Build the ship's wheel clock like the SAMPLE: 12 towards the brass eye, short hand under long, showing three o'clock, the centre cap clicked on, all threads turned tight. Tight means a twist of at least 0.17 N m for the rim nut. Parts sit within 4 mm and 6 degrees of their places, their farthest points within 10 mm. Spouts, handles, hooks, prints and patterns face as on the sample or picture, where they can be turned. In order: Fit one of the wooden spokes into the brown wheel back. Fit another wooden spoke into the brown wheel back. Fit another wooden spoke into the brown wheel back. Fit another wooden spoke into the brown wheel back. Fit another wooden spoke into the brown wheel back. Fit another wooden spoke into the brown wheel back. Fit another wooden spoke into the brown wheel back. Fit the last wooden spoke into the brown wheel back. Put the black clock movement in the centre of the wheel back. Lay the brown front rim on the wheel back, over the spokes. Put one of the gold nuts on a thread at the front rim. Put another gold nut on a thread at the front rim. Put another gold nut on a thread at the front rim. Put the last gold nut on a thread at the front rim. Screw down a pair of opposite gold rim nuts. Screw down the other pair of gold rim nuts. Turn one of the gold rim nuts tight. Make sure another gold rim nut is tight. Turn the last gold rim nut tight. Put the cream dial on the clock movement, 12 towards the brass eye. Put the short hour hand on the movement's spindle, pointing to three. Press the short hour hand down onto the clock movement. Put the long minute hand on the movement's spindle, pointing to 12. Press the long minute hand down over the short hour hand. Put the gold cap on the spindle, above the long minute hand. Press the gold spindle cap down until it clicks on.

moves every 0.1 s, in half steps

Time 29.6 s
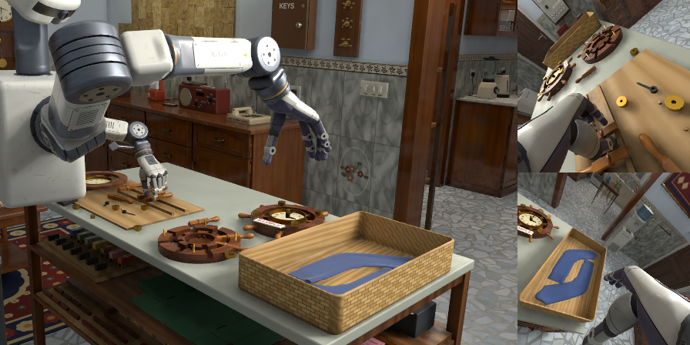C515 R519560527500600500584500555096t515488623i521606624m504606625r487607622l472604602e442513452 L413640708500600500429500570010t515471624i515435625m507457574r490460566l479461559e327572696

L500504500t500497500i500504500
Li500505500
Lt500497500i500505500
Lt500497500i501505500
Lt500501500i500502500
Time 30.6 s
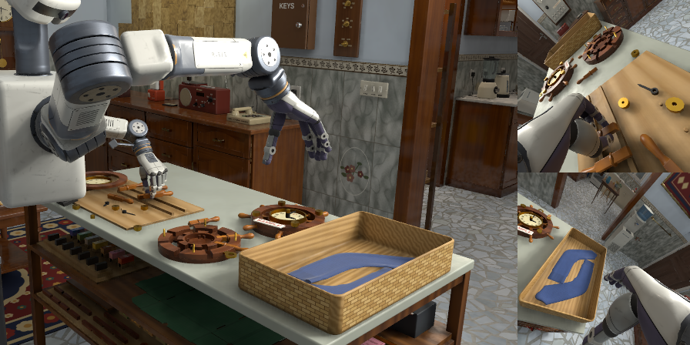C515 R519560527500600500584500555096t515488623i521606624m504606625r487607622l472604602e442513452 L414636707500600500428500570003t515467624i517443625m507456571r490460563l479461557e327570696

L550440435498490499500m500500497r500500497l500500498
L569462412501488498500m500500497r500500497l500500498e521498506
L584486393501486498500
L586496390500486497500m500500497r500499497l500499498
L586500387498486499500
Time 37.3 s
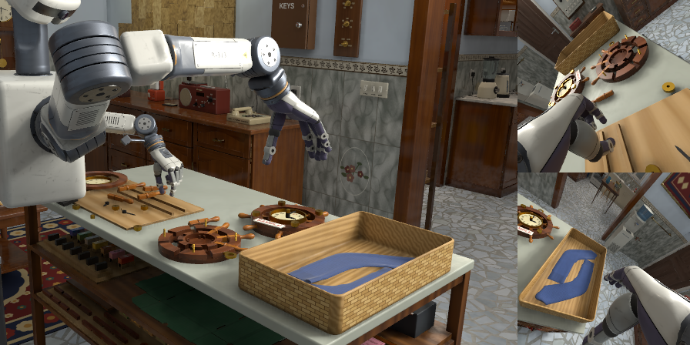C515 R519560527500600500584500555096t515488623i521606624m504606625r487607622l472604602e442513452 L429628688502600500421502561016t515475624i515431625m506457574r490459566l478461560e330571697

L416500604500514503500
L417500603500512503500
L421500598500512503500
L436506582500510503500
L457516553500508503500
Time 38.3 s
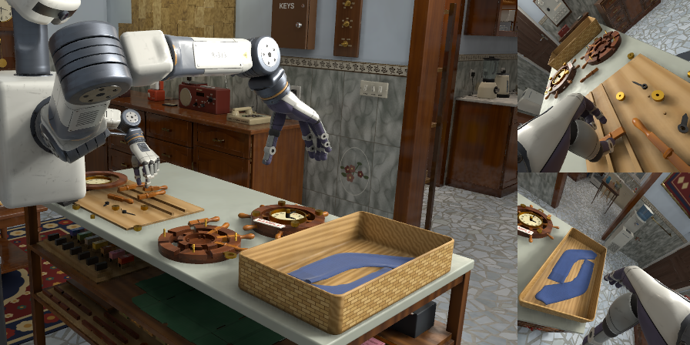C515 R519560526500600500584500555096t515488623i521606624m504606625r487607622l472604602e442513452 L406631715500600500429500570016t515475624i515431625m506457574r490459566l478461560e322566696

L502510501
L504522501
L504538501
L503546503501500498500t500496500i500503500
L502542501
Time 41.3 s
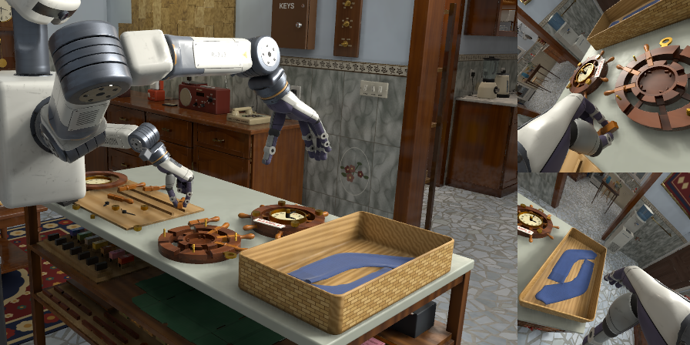C515 R519560527500600500584500555096t515488623i521606624m504606625r487607622l472604602e442513453 L448628653502600502400502492003t516465624i516441625m506455563r490458556l478458551e352586694

L563502399501460498500e635564444
L553506422501468498500
L532518451501478498500
L511522480502488501500
L501514496
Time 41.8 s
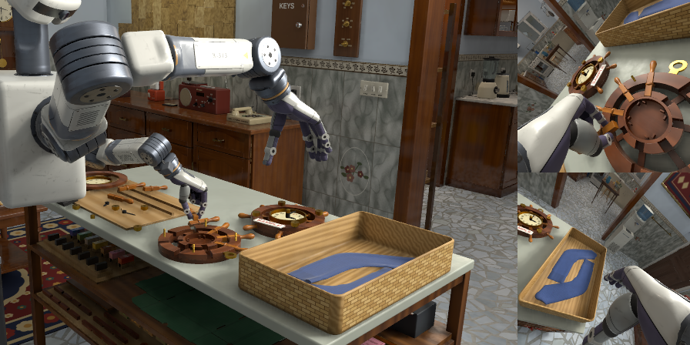C515 R519561526500600500584500555096t515488623i521606624m504606625r487607622l472604602e442513453 L458630636502600503405503469003t516465624i516441625m506455563r490458556l478458551e374597683

L502504501500498500500
hold
L500500500
hold
L499502502499502504500
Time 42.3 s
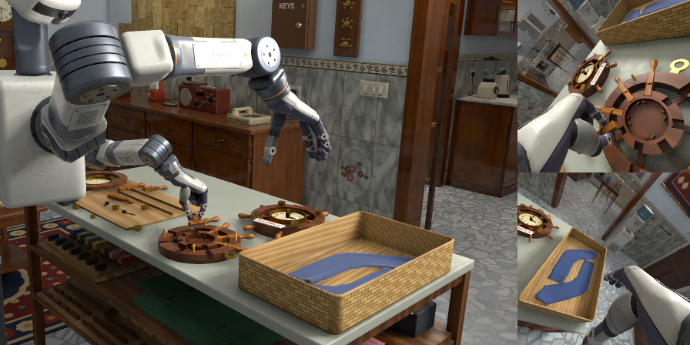C515 R519560526500600500584500555096t515488623i521606624m504606625r487607622l472604602e442513452 L459631636502600504406503467003t516465624i516441625m506455563r490458556l478458551e374598683

L502506501497502510500
L503512503495502519500
L504518501494504526500
L504520501495506529500
L504520501493506528500
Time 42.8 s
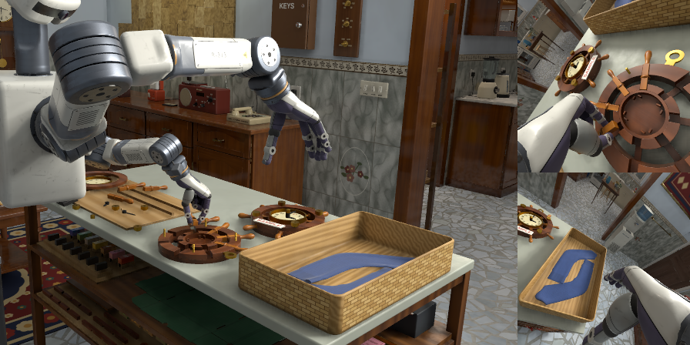C515 R519560527500600500584500555096t515488623i521606624m504606625r487607622l472604602e442513452 L458635636485599500406485470003t516465624i516441625m506455563r490458556l478458551e379596682

L504518501494504521500
L502516501497502513500
L502516501t502490497r499499500
L502516501
L504512501
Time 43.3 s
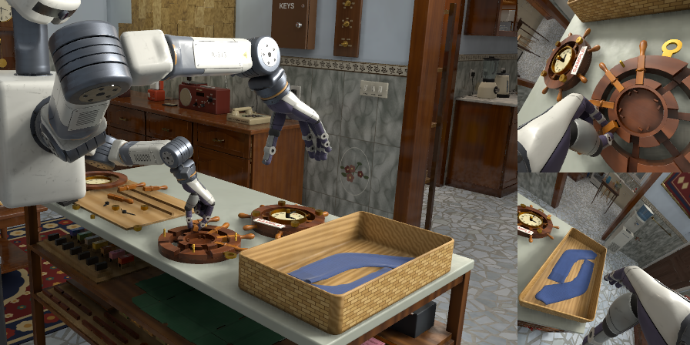C515 R519560527500600500584500555096t515488623i521606624m504606625r487607622l472604602e442513452 L459639636474597497407475473003t516465624i516441625m506455563r490457556l478458551e382597681

L504506501501500496500
L502504501505500484500
L496504499511500470500
L491506498512500463500e456512510
L490508497512500463500e454514509
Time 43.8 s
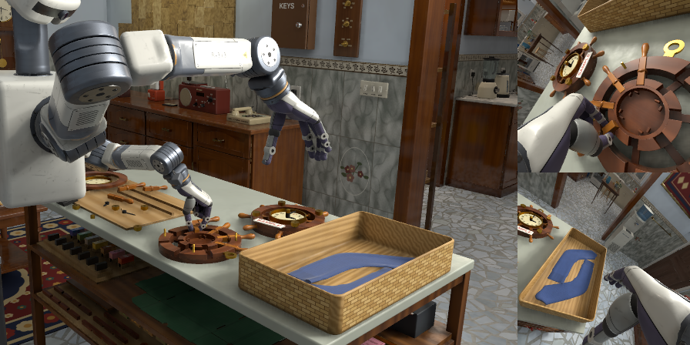C515 R519560526500600500584500555096t515488623i521606624m504606625r487607622l472604602e442513452 L459640637491600503404492472003t517465624i516441625m506455563r489457556l478458551e376599682

L493512497507500475500
L495516496
L498510499500500497500
hold
hold
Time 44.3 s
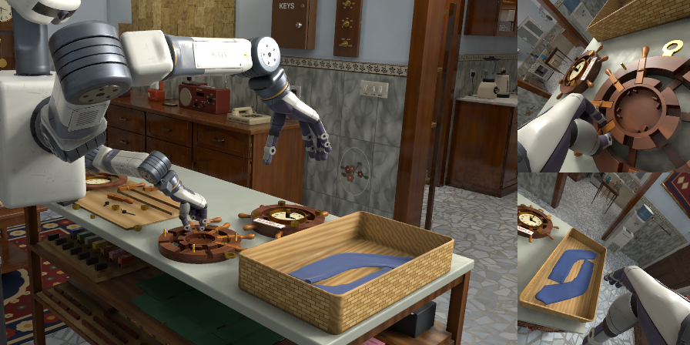C515 R519560526500600500584500555096t515488623i521606624m504606625r487607622l472604602e442513452 L459642636502600506404504472003t517465624i516441625m506455563r489457556l478458551e371601682

hold
Lt501491498
L502502501t500496499i500504499
Lt500501500i500499500
Lt500502500i500497500
Lt500504500i500495500
Lt499506500i499494500m500500502r500501502l500501501
Lt499504500m500501507r500500504l501502505
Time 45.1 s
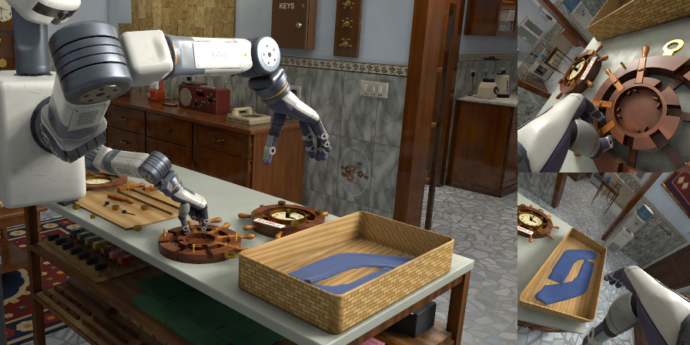C515 R519560527500600500584500555096t515488623i521606624m504606625r487607622l472604602e442513452 L459643636502600506404504472012t516471624i516435626m506455564r490458557l478459552e371601682

Lm500501505r500501504l500501504
Lt499501500m500501507r501503504l500501503
L500490500m500500505r500502504l500500502
L500476500t500502500i500499500m500500505r500501505
L500458503500512500500t500502500l501500502
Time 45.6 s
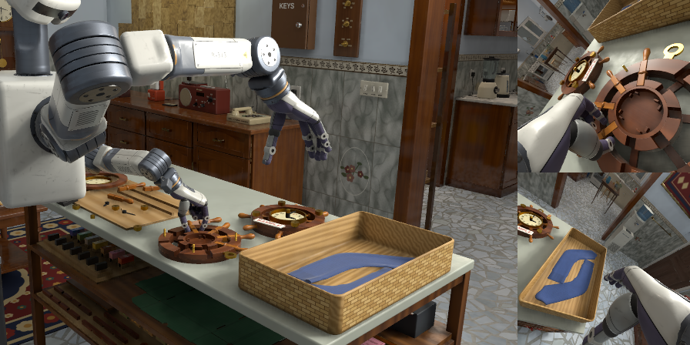C515 R519560527500600500584500555096t515488623i521606624m504606625r487607622l472604602e442513452 L459640636502600506404504472014t515473624i515433626m507456573r490460565l478460557e372600682

L499446507499530502500t500502500
L497444523496550502500l500500502
L496454543495562503500l500500502
L494470559495568503500
L494484567495570503500
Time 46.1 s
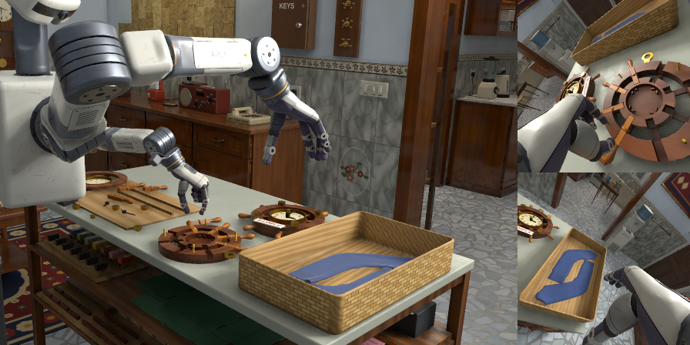C515 R519560527500600500584500555096t515488623i521606624m504606625r487607622l472604602e442513452 L457629645502600503402501519016t515475624i515432626m507456574r490460566l478460559e364587692

L495494573493570502500
L498498573495570503500
L497510564495568503500
L497524552496564505500
L498530532496550505500
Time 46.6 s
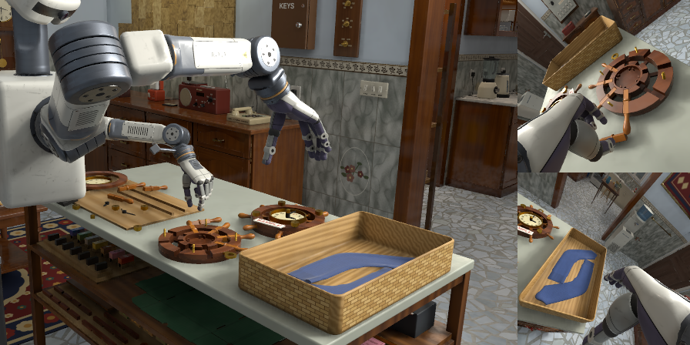C515 R519560527500600500584500555096t515488623i521606624m504606625r487607622l472604602e442513452 L456631661499600499427500569016t515475624i515432626m507456574r490460566l478460559e361579696

L500526513497534503500
L500516503500520500500
hold
hold
hold
L501510498500504500500
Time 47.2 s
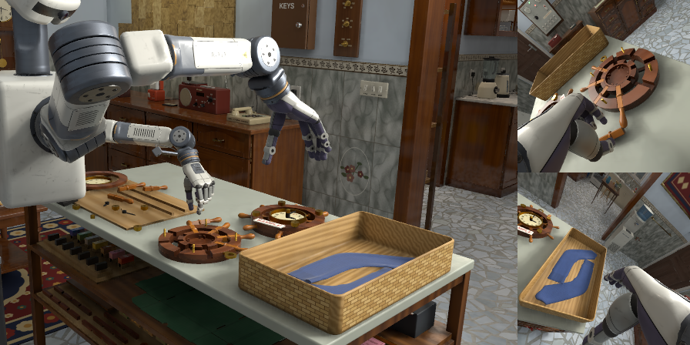C515 R519560527500600500584500555096t515488623i521606624m504606625r487607622l472604602e442513453 L456634661498600498436500577016t515475624i515432626m507456574r490460566l478460559e364581695

L504520498500508500500
L504536498499510502500
L504548498499512502500t500495500i500506500
L501544498e512512492
L500532500i500506500
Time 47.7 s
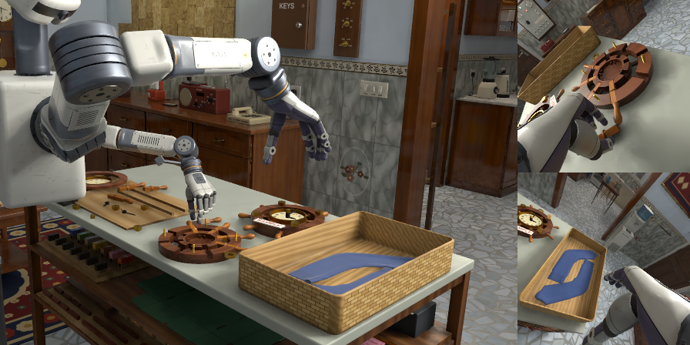C515 R519560527500600500584500555096t515488623i521606624m504606625r487607622l472604602e442513452 L457643661497600498443500582010t515471624i515436626m507456574r490460566l478460559e367584693

L499514502t500496500i500506500
L500506500t500496500i501506500
Lt500496500i501507500
Lt500499500i500504499
Lt500495498i501507497m500500499r500500499l501500499
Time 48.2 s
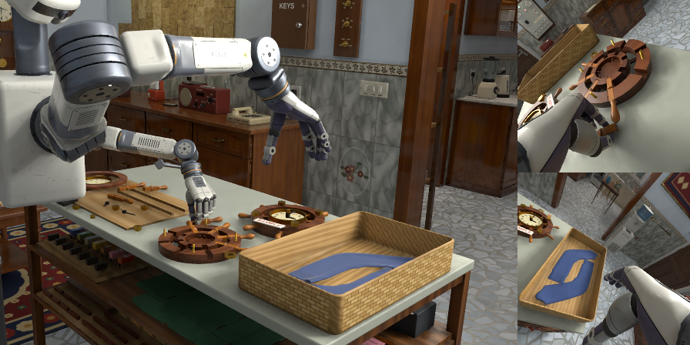C515 R519560526500600500584500555096t515488623i521606624m504606625r487607622l472604602e442513452 L457645661497600498443500582005t515468625i516442627m507456574r490460566l478460559e367585692

Lt501490497i502511496m500500497r500500497l501500497
Lt501488496i502511496
L500492500t501487496i502512496m500500497r500500497l501500497
L500478500m500500497r500500497
L498462499501488498500t501489497m500500497l500500498
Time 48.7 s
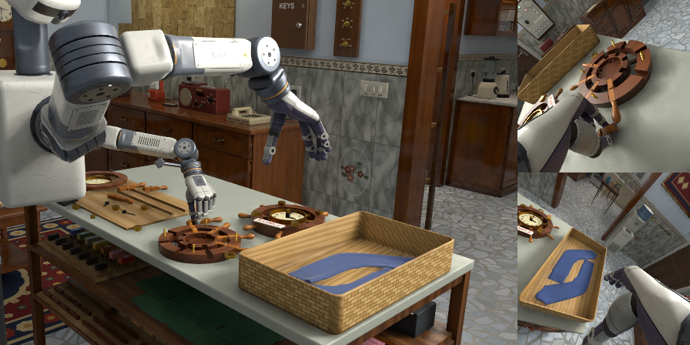C515 R519560527500600500584500555096t515488623i521606624m504606625r487607622l472604602e442513452 L457643661497600498442500582003t515467624i516443626m507456570r490460562l479460556e367584693

L498452496501468498500m500500497r500500497l500500498
L498448490501448498500
L494450482501434498500m500500497r500499497l500499498
L490460468501428498500
L488470457501426498500t502488497m500500497r500499498l500499498
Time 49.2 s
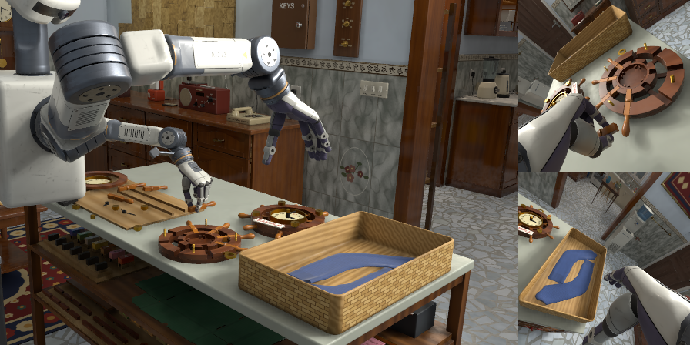C515 R519560527500600500584500555096t515488623i521606624m504606625r487607622l472604602e442513452 L456631658499600499413500550003t515467624i516443626m507456565r490460558l478459553e359579696

L487480449501424498500
L486488447501424498500
L487492446501422498500m500499499r500499499l500499499
L487496449501422498500
L490498448501424498500
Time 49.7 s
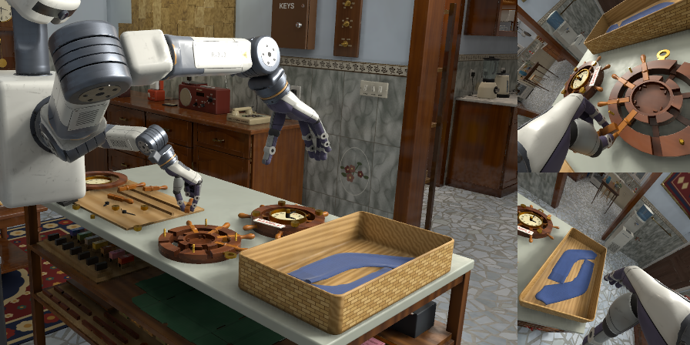C515 R519560527500600500584500555096t515488623i521606624m504606625r487607622l472604602e442513452 L453628645501600500401501487003t516467624i516443626m507455563r490459556l478458551e362586693

L489500447503424500500r499498499e580556452
L489500447504424501500e592554440
L486502447504424501500e595554427
L488504452503430503500
L492506462502448501500e579496459
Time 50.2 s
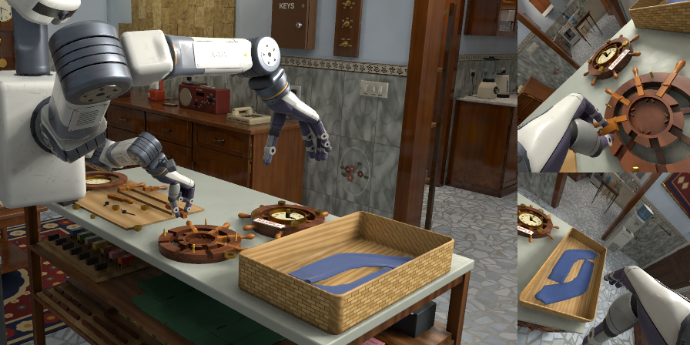C515 R519560527500600500584500555096t515488623i521606624m504606625r487607622l472604602e442513453 L450628633501600502424503435004t516467624i516443626m507455563r490457556l478458551e382600678

L496508473500460503500e588422499
L497510482503466503500e595384510
L496512489502466504500e578402499
L497514495500472503500e550442489
L498510499500480503500e528470491
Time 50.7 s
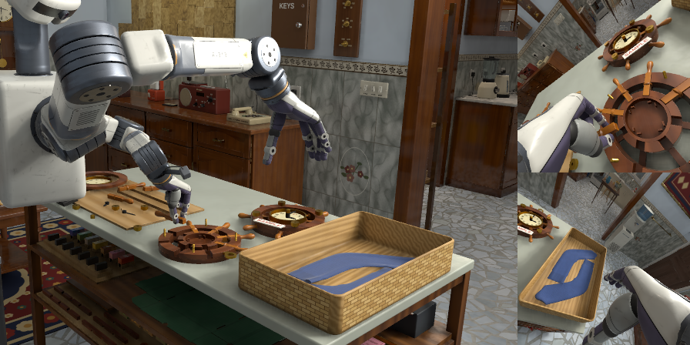C515 R519560527500600500584500555096t515488623i521606624m504606625r487607622l472604602e442513453 L449630628499600504450503413004t516467624i516443626m507455563r490457556l478458551e400581678

Le514486496
L500502500500498500500
hold
hold
hold
L500500500499500502500
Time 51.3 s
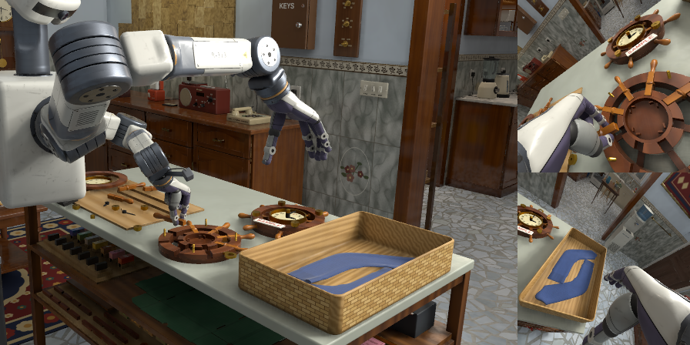C515 R519560526500600500584500555096t515488623i521606624m504606625r487607622l472604602e442513452 L449631627499600504456503410004t516467624i516443626m507455563r490457556l478458551e402579677

L502504501495498503500e499492504
L502508504489496507500e495488509
L503512505483496512500e492480517
L503516505475494516500e486480520
L505518507471492517500e485478521
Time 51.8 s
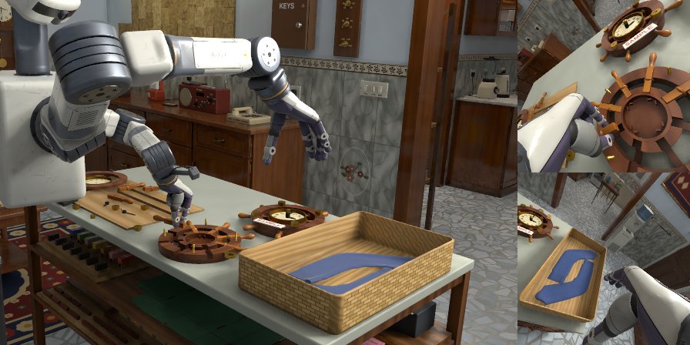C515 R519560526500600500584500555096t515488623i521606624m504606625r487607622l472604602e442513452 L449634628491599492459489410004t516467624i516443626m507455563r490457556l478458551e401576680

L503520505471492517500e481488521
L503518505477496512500
L500518503485498509500
L500518503
L500516503
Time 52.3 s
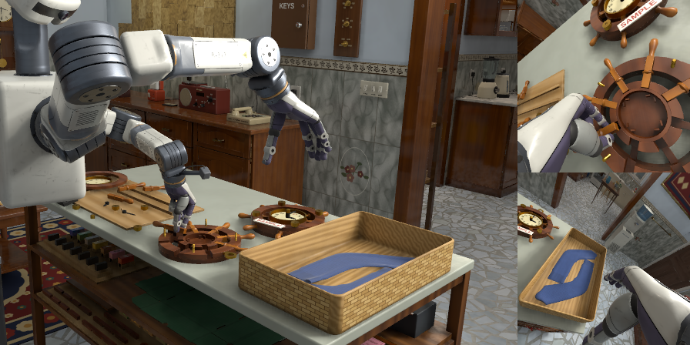C515 R519560527500600500584500555096t515488623i521606624m504606625r487607622l472604602e442513452 L449638628482595475464470412004t516467624i516443626m507455563r490457556l478458551e397576683

L502510504
L502506504504500498500
L500502500515500491500
L498502493528500484500
L496504492535500482500e542488470
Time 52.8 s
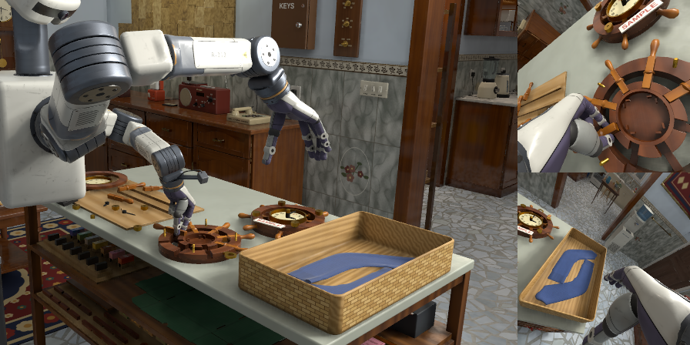C515 R519560527500600500584500555096t515488623i521606624m504606625r487607622l472604602e442513452 L449640629487598484463480409004t516467624i516443626m507455563r490457556l478458551e399577681

L496508492535500482500e549478465
L498510496523500488500e534484474
L498514496
L500512500503500500500
L500506500
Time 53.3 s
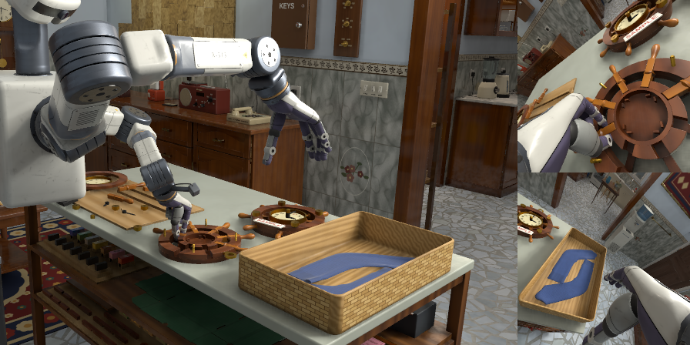C515 R519560526500600500584500555096t515488623i521606624m504606625r487607622l472604602e442513452 L449643628496600501462499407004t516467624i516443626m507455563r490457556l478458551e406574676

hold
hold
Lt501494498i501506498
Lt500501500i500501500
Lt500502500i500498500
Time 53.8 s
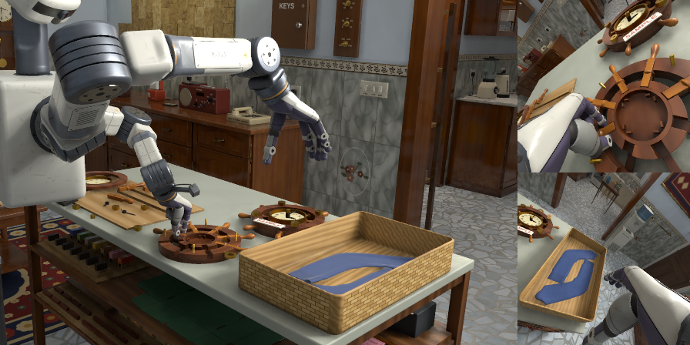C515 R519560527500600500584500555096t515488623i521606624m504606625r487607622l472604602e442513452 L449643628496600501462499408005t516468624i516443626m507455563r490457556l478458551e406574676

Lt500504500i499496500
Lt500507500i499490499m500500502r500501502l500501501
Lt500505500m500499504r501504503l501503503
Lt500501500i500495500m500500505r500501505l500501504
Li500499500m500502507r500501504l501501503
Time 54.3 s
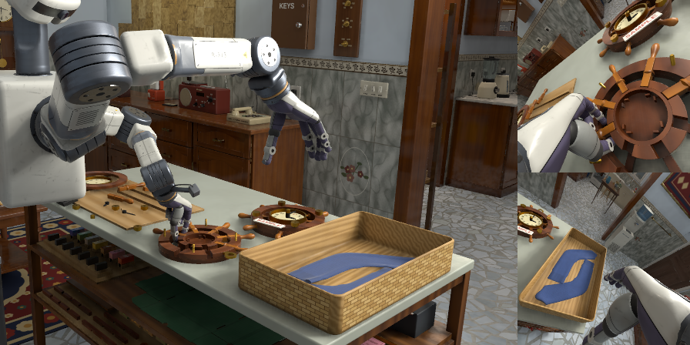C515 R519560527500600500584500555096t515488623i521606624m504606625r487607622l472604602e442513452 L449643628495600501462499408016t515474624i515433625m507455567r490460559l478460553e406575676

L500490500r500499505l501501505e504488501
L500474500m499501504e512466502
L494452511500494500500t500501500i500499500r500499503l500500504e512434510
L482430532500484500500m500500502r500500502l500500502e504402521
L465430562500474500500e477404538
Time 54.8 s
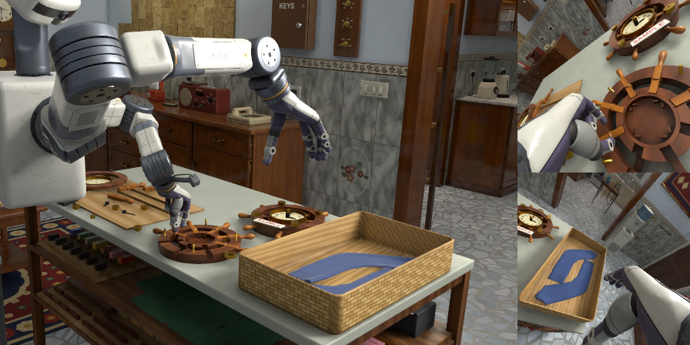C515 R519561526500600500584500555096t515488623i521606624m504606625r487607622l472604602e442513452 L447634630496600501466499406015t515474624i516432625m506457573r490459565l478461559e408563678

L447454591498468499500r500501501e441434558
L436482611500466500500r500501501
L433494618500466500500
L434498617500466500500e389492565
L433500615501466498500e386488555
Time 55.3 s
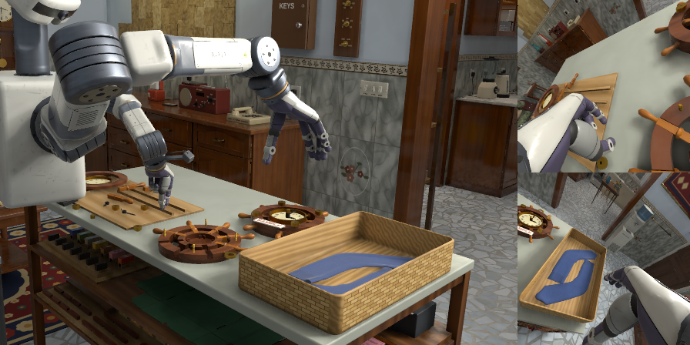C515 R519560527500600500583500555096t515488623i521606624m504606625r487607622l472604602e442513452 L432628656497600499494499400015t515474624i516432625m507457574r490460566l479461560e386554693

L433500615501466498500e384486545
L434500614501466498500e384490535
L434502617500466500500e385490528
L433500618501466498500e388492518
L434498617501466498500e393494509
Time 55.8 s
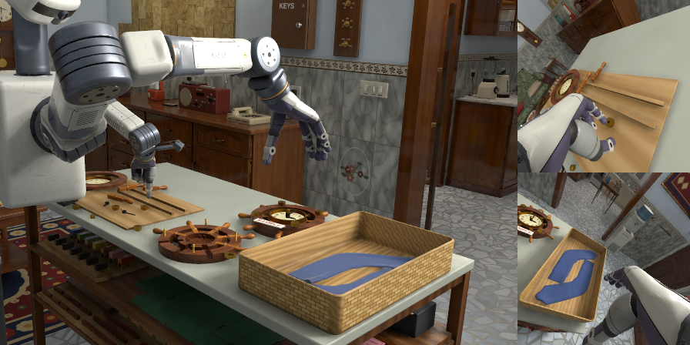C515 R519560527500600500584500555096t515488623i521606624m504606625r487607622l472604602e442513452 L415628685498600499523499403015t515474624i516432625m507457574r490460566l479461560e357551701

L433500615503466500500
L434500614503466500500
L434500614503468500500
L434500617501466498500
L434500617501466498500
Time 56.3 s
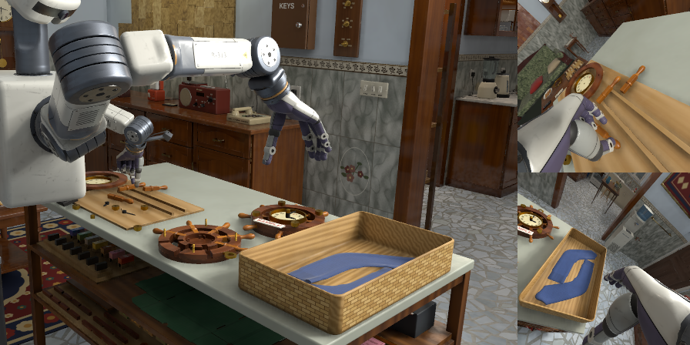C515 R519560527500600500584500555096t515488623i521606624m504606625r487607622l472604602e442513452 L398628713499600499550500413015t515474624i516432625m507457574r490460566l479461560e334551700

L435498612501466498500
L437500606502468501500
L450506588502474501500
L469514557503482500500
L486516527501490498500
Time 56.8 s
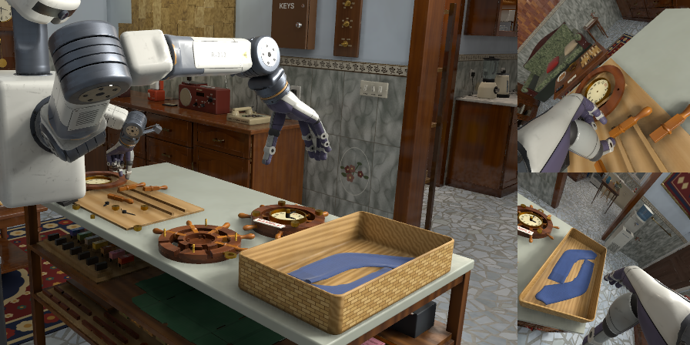C515 R519560527500600500584500555096t515488623i521606624m504606625r487607622l472604602e442513452 L385629735500600499569500427015t515474624i516432625m507457574r490460566l479461560e327552698

hold
L500502500
hold
hold
L502510501502500501500
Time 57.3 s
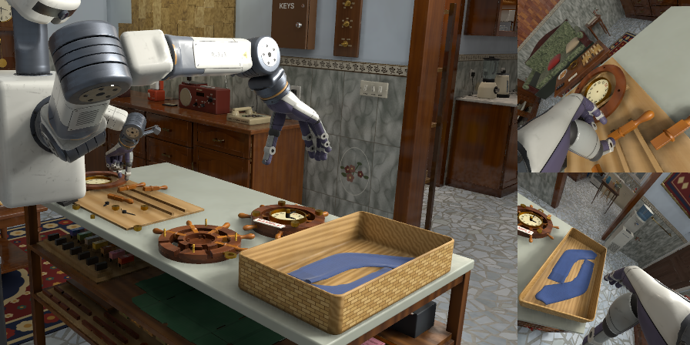C515 R519560527500600500584500555096t515488623i521606624m504606625r487607622l472604602e442513452 L383631737500600500571500430015t515474624i516432625m507457574r490460566l479461560e327553698

L503522503e515498504
L503538503
L502546501t500495500i500505500
L500544500
L500530500t500495500i500505500
